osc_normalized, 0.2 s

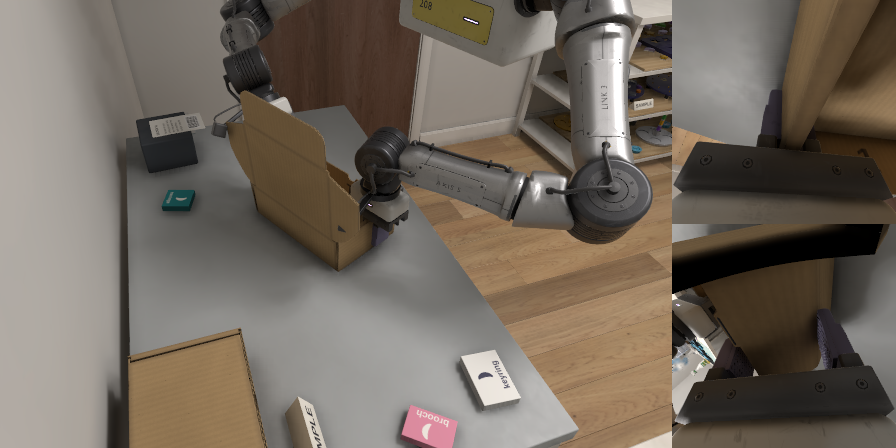R 476 -29 105, -7 54 -84, 11 -83 -55, 64. L 420 186 25, 0 0 -100, 13 -99 0, 9. Base. Camera 884 670 633, -46 -60 -66, -80 60 1

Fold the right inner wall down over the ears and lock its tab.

[-0.001, 0.002, 0.015, 0.296, 0.041, 0.000, -0.74, 0.000, 0.000, 0.000, 0.000, 0.000, 0.000, 0.91, 0.000, 0.000, 0.000]
